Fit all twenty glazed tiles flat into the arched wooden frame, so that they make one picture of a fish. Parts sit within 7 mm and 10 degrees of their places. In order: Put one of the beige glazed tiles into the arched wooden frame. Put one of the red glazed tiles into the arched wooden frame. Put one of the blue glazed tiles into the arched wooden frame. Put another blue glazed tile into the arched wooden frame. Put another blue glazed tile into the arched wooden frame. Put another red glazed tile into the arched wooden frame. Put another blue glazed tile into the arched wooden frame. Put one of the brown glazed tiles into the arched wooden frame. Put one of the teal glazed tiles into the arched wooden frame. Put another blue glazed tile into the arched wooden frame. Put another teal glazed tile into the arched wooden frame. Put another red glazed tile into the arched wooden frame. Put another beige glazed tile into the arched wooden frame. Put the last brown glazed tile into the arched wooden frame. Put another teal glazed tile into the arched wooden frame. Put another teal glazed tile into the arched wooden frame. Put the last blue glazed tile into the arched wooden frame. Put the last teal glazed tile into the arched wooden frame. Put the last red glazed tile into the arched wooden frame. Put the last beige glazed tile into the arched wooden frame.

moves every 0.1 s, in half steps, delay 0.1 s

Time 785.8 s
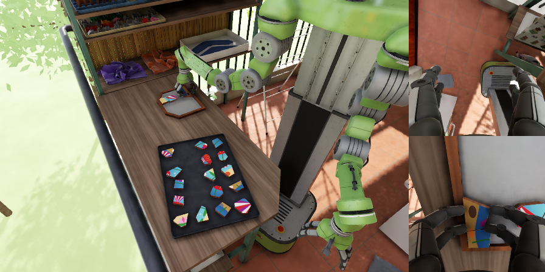C546 R471711553500600499413500450039t519473631i518528631m482520631r482474631e527655501 L600705328500600500426500567126t518574647i518426647m482426647r482574647e632660395

R502492499t500499500i500501500m500501500r500499500
R502484499t500498500i500502500m500502500r500498500
R503478492501498502500t500497500i500503500m500503500r500497500
R503476480502494499500t500502500i500498500m500504500r500502500
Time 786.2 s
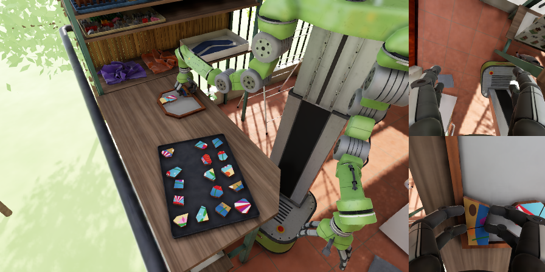C546 R471708553499600500413499450042t519471631i518530631m482522631r482473631e527655501 L600705328500600500426500567126t518574647i518426647m482426647r482574647e632660395

R502478452500486500500i500496500
R500482421500476500500i500495500
R500490390500466500500t499502500
R501494369499458498500m500500499
